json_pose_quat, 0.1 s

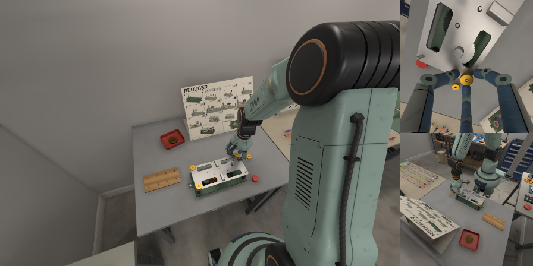R 416 -50 85, 0 0 -100, 99 12 0, 30, tips 0 -23 147, 21 12 146, -20 11 147. Base. Camera 46 197 715, 65 -11 -76, -17 -99 0
{"arm": {"position": [0.416, -0.050, 0.085], "rotation": [0.000, 0.663, 0.749, -0.002], "gripper": 0.030, "thumb": [0.000, -0.023, 0.147], "index": [0.021, 0.012, 0.146], "middle": [-0.020, 0.011, 0.147]}, "base": [0.000, 0.000, 0.000]}

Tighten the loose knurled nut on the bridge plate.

{"arm": {"rotation": [0.000, 0.453, 0.891, -0.002], "middle": [-0.020, 0.012, 0.147]}}
